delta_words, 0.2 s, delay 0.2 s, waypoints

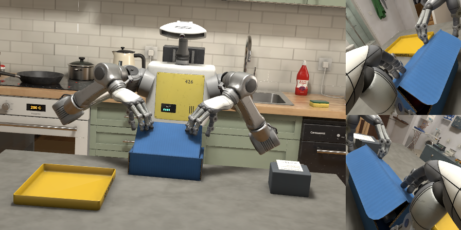R -84 416 1824, 32 95 -4, 56 -22 -80, 77, tips 11 5 134, 25 99 136, 7 97 135, -11 98 131. L 117 416 1808, -32 95 1, 69 22 69, 77, tips 11 -5 134, 25 -99 135, 6 -97 135, -11 -98 131. Base. Camera 559, 1 20 98, 100 -6 0

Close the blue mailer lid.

R right 1 up 5 away 1 tipaway 12 cw 2 close 1t500500500i500499500m500500500r500500500 L left 1 up 5 tipaway 11 ccw 2 tipright 2 close 1t500500500i500503501m500500500r500501500 B500501500
